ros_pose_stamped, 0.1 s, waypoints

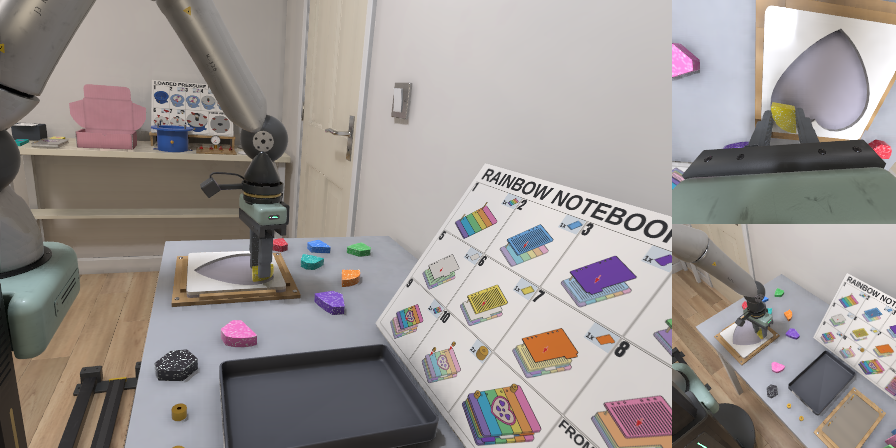R 22 -411 45, 0 0 -100, 98 22 0, 32. Base. Camera -684 -317 349, 91 -29 -29, -28 -96 8
pose: {position: {x: 0.0223, y: -0.4106, z: 0.0450}, orientation: {x: -0.625, y: -0.781, z: 0.000, w: 0.002}}
gripper: {position: 0.0323}
base: {forward: 0.0000, left: 0.0000, turn_left: 0.000}

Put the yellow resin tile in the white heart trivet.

pose: {position: {x: 0.0209, y: -0.4121, z: 0.0362}, orientation: {x: -0.621, y: -0.783, z: 0.000, w: -0.001}}
gripper: {position: 0.0263}
base: {forward: 0.0000, left: 0.0002, turn_left: 0.000}
